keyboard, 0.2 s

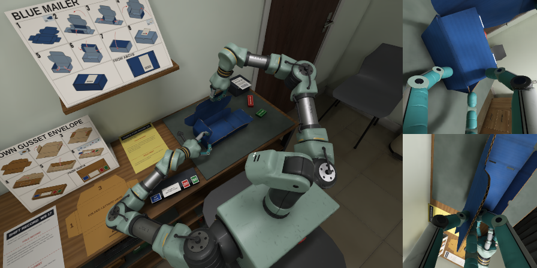R 21 626 742, -29 96 6, 38 17 -91, 0, tips 0 -7 146, 7 4 145, -2 6 145. L -30 775 591, 58 41 70, 27 -91 31, 58, tips 0 40 147, 37 -22 147, -27 -11 143. Base. Camera 862, -5 77 64, 100 6 0

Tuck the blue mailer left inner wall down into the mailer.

R> z41 L> k1 z28 thumb 0 -3 -1 index -10 6 0 middle -8 -4 -1
